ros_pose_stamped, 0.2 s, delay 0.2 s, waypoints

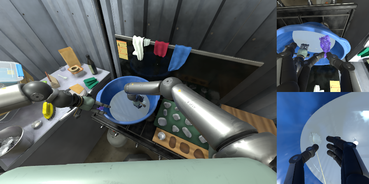R 611 -37 781, 30 -28 -91, -67 61 -41, 21, tips 0 -21 145, 23 18 146, 0 18 147, -23 18 147. L 470 254 996, 42 -28 -87, 56 83 1, 0, tips 0 17 145, 23 -77 145, 0 0 146, -23 -78 145. Base. Head -2 50. Camera 132 0 1522, 64 -2 -77, -3 -100 0
right_pose: {position: {x: 0.6107, y: -0.0372, z: 0.7815}, orientation: {x: -0.395, y: 0.894, z: -0.194, w: 0.083}}
right_gripper: {position: 0.0214}
right_thumb: {thumb_x: 0.0000, thumb_y: -0.0211, thumb_z: 0.1447}
right_index: {index_x: 0.0230, index_y: 0.0184, index_z: 0.1464}
right_middle: {middle_x: 0.0000, middle_y: 0.0180, middle_z: 0.1467}
right_ring: {ring_x: -0.0230, ring_y: 0.0181, ring_z: 0.1465}
left_pose: {position: {x: 0.4704, y: 0.2535, z: 0.9964}, orientation: {x: 0.286, y: 0.922, z: -0.073, w: 0.249}}
left_gripper: {position: 0.0000}
left_thumb: {thumb_x: 0.0000, thumb_y: 0.0167, thumb_z: 0.1446}
left_index: {index_x: 0.0230, index_y: -0.0773, index_z: 0.1454}
left_middle: {middle_x: 0.0000, middle_y: 0.0002, middle_z: 0.1461}
left_ring: {ring_x: -0.0230, ring_y: -0.0775, ring_z: 0.1450}
base: {forward: 0.0000, left: 0.0000, turn_left: 0.000}
head: {pan: -0.033, tilt: 0.874}

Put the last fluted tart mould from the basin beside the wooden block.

right_pose: {position: {x: 0.6147, y: -0.0393, z: 0.7695}, orientation: {x: -0.396, y: 0.894, z: -0.194, w: 0.084}}
right_gripper: {position: 0.0185}
right_thumb: {thumb_x: 0.0000, thumb_y: -0.0203, thumb_z: 0.1447}
right_index: {index_x: 0.0230, index_y: 0.0178, index_z: 0.1464}
left_pose: {position: {x: 0.4701, y: 0.2534, z: 0.9962}, orientation: {x: 0.286, y: 0.922, z: -0.073, w: 0.249}}
left_thumb: {thumb_x: 0.0000, thumb_y: 0.0022, thumb_z: 0.1385}
left_index: {index_x: 0.0230, index_y: -0.0767, index_z: 0.1450}
left_middle: {middle_x: 0.0000, middle_y: 0.0203, middle_z: 0.1349}
left_ring: {ring_x: -0.0230, ring_y: -0.0776, ring_z: 0.1449}
